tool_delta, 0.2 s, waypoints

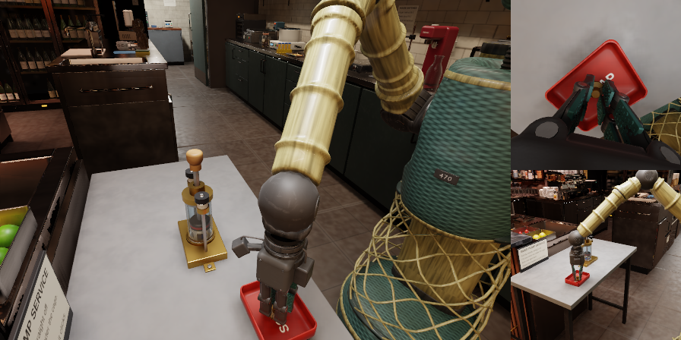R 53 465 335, -1 100 0, 51 0 86, 17. Base. Camera 496, 1 48 87, 100 -3 0

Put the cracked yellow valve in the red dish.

R500500501500500500512 B500500500
